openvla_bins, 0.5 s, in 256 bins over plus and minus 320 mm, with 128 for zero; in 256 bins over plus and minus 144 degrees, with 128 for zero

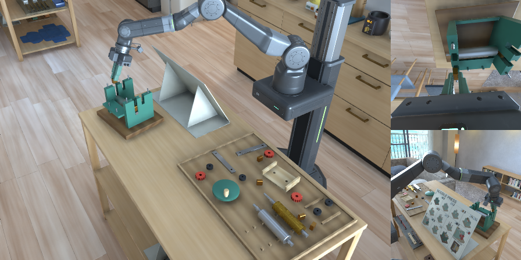R -360 -236 1698, -32 88 34, 66 47 -58, 11. Base. Camera 1073, 0 -78 -63

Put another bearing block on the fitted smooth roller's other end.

128 132 131 128 128 128 0 128 128 128
